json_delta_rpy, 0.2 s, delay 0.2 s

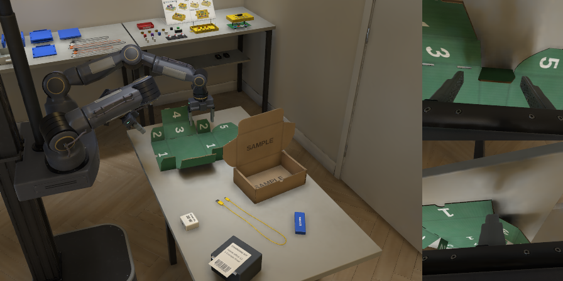R 385 104 72, 57 -2 -82, 2 100 0, 0. L 666 100 69, 0 0 -100, 100 -2 0, 94. Base. Camera 194 -1553 1085, 25 80 -55, 95 -31 -2

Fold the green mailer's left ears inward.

{"right": {"position": {"x": 8.6, "y": 0.0, "z": -1.9}, "rotation": {"roll": 0.0, "pitch": -0.5, "yaw": 0.0}}, "left": {"position": {"x": -7.4, "y": -0.1, "z": -1.2}}}
